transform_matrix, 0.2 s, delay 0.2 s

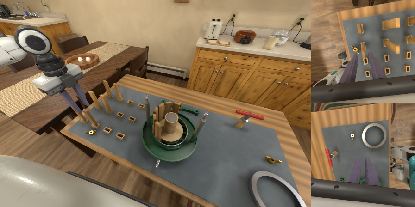R 380 -330 313, 0 0 -100, -93 36 0, 12. L 357 425 174, 0 0 -100, 99 -11 0, 32. Base. Head 17 46. Camera 147 24 520, 67 21 -72, 29 -96 0
right matrix: -0.356 -0.935 -0.002 0.380 -0.935 0.356 0.001 -0.330 0.000 0.003 -1.000 0.313; gripper: 0.012
left matrix: 0.105 0.994 -0.002 0.357 0.994 -0.105 -0.002 0.425 -0.002 -0.001 -1.000 0.174; gripper: 0.032
base: 0.000 0.000 0.000
head: 0.299 0.800

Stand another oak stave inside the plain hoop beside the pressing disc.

right matrix: -0.356 -0.935 -0.003 0.380 -0.935 0.356 0.001 -0.330 0.000 0.003 -1.000 0.313
left matrix: 0.105 0.994 0.000 0.358 0.994 -0.105 -0.003 0.425 -0.003 0.000 -1.000 0.133
